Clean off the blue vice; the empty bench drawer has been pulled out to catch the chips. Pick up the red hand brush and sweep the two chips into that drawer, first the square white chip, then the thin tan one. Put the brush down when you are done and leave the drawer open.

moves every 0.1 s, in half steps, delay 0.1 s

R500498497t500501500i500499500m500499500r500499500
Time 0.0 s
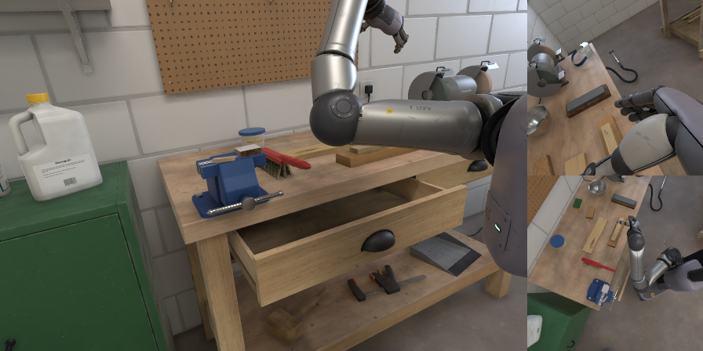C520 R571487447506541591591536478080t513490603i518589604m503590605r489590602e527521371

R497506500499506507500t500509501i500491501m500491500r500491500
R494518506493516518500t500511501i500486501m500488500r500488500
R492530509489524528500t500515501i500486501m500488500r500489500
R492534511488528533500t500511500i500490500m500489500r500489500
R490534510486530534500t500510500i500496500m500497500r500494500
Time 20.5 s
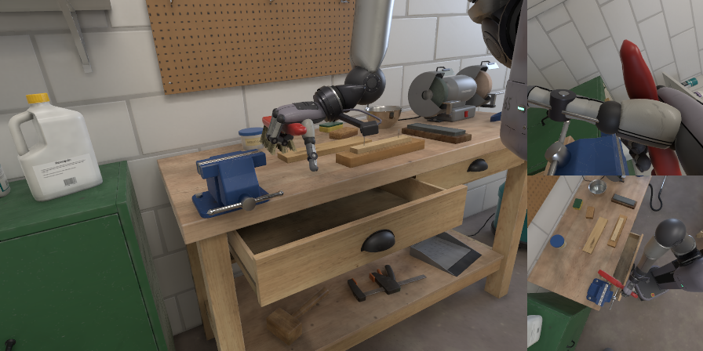C520 R500536384446584510418451470017t586499573i517530559m505527562r494518562e561439395

R522544624506482500500
R520554623506482500500
R519562621503482500500
R517564614503484500500
R516568599503486500500
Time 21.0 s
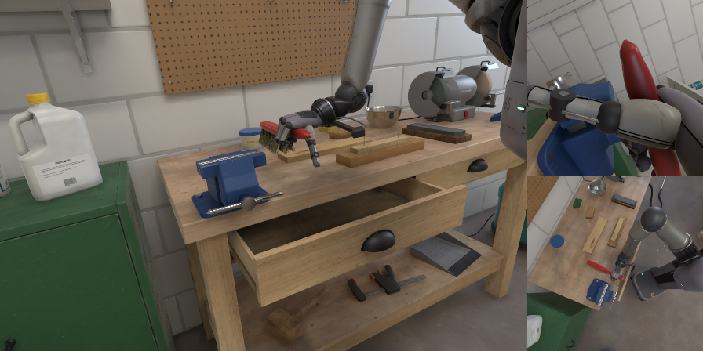C520 R505546411445583504423451458017t586499573i517530559m505527562r494518562e567450414

R512574576504490499500
R509576545503494500500
R503574520
R500560503
R501546499503500500500
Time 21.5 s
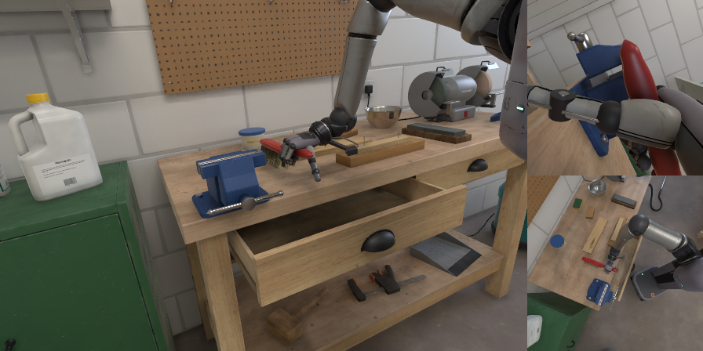C520 R507562427445583499427451452017t586499573i517530559m505527562r494518562e564467423

R501524496
R501510496
hold
hold
hold
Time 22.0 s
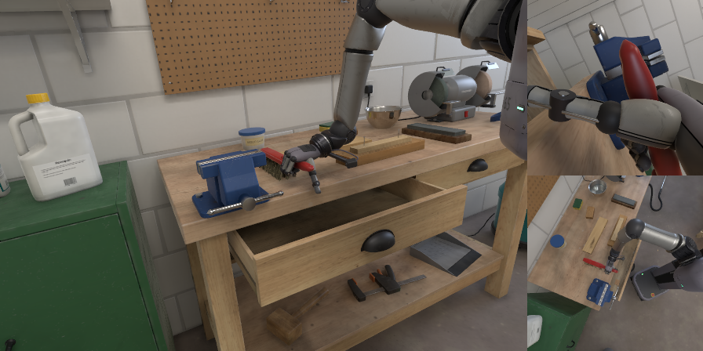C520 R507569427445583500427451452017t586499573i517530559m505527562r494518562e562473424

hold
hold
R500496497
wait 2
Rt511508483i500499505m500502509r499504511
Rm500503510
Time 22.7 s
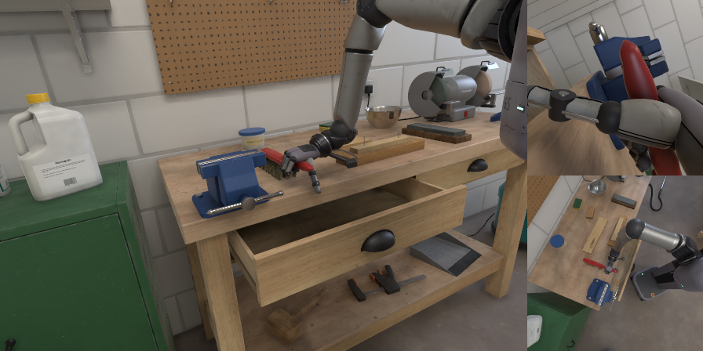C520 R507569427445583500427452452017t586499573i517530559m505527562r494518562e562473424

Rt510507483i501503508m500504510r498504511
Rt507507484i501503509m500505510r498506511
R501500499500500500500t506502484i501504509m500506510r499507510
Rt505499483i500505509m500506510r500508510
Rt503498482i499506508m500507509r500509509
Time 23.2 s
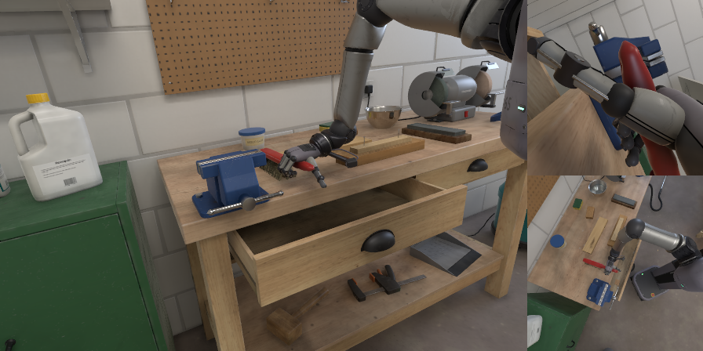C520 R507568427445583500427452452009t600510547i518532571m505532577r491525579e562472424

Rt502498488i499506508m500508509r499509509
Rt501498493i500507508m499509508r499510508
Ri501508508m499510508r498511508
Ri502507506m500511507r500512507
Ri499506505m500511506r500512506
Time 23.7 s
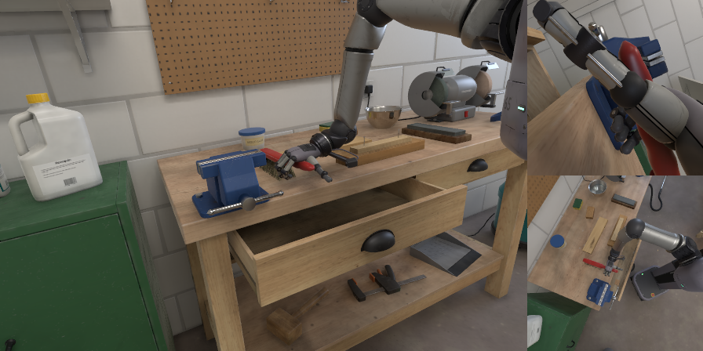C520 R507568427445583500427452452021t604509531i518542583m504545591r491540593e562472424

Rt500498499i499504504m500512506r500513505
Ri499502504m500510505r500513504
R506490497i500502504m500507504r499514503
R513478498i500502503m500505503r499512502
R524460498i500502503m500504503
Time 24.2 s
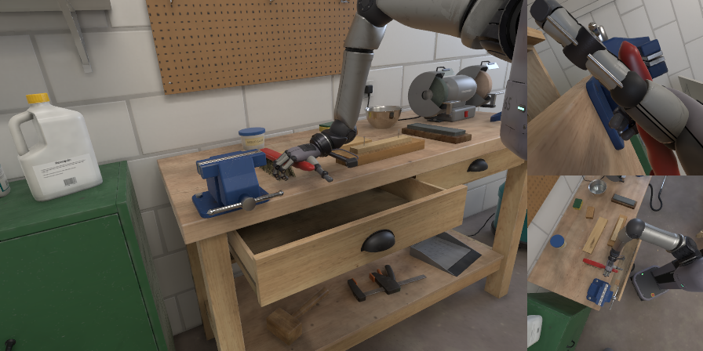C520 R507568427445584500427452452034t604508530i518549591m504561600r490560601e563472424

R535446498i500503504m500504503
R541436498m500504503r500502500
R544430498i500503503
R542422497i500503503
R540414497i500503503
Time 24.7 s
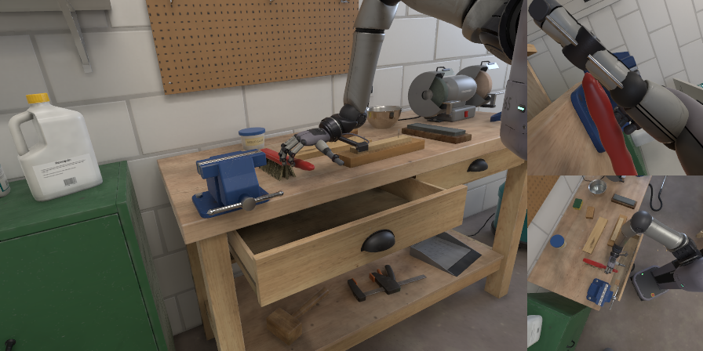C520 R514557427445583500427452452040t604507529i518553596m504567605r489568602e568461422

R535408498i500503503
R533410498i500503503
R521436498i500503503
R510466498i500504502
Ri500504502
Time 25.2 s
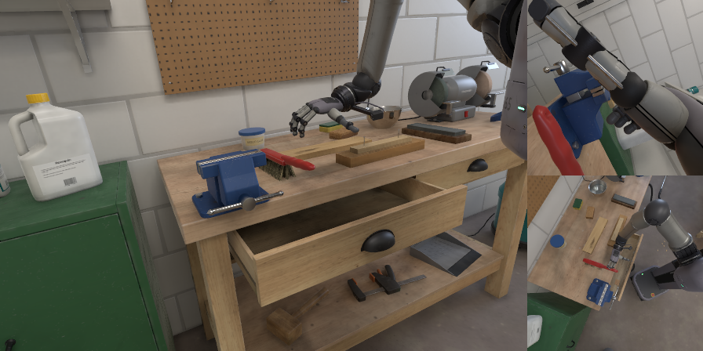C520 R522539427445583500427452452044t604506529i518559601m504567605r489568602e575445413

Ri500504502
Ri500504502
Ri500504502
Ri500504501
Ri500503501
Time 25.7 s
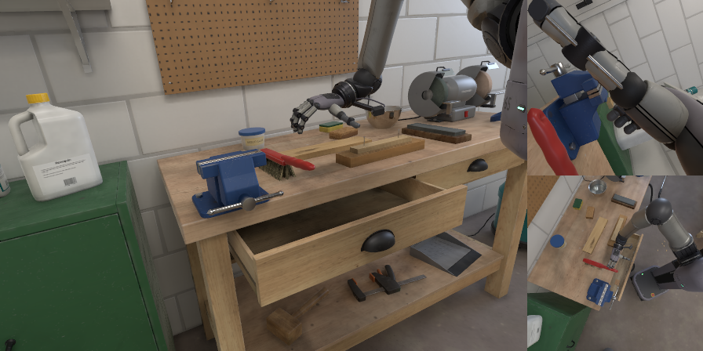C520 R522538427445583500427452452047t604506529i518565604m504567605r489568602e575445413

hold
hold
hold
hold
hold
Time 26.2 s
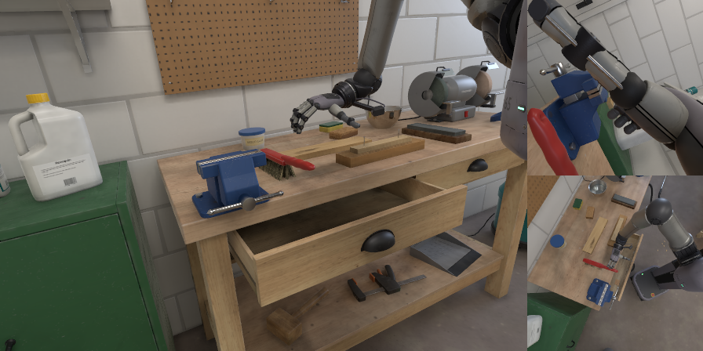C520 R522538427445583500427452452048t604506529i518568605m504567605r489568602e575445413

done
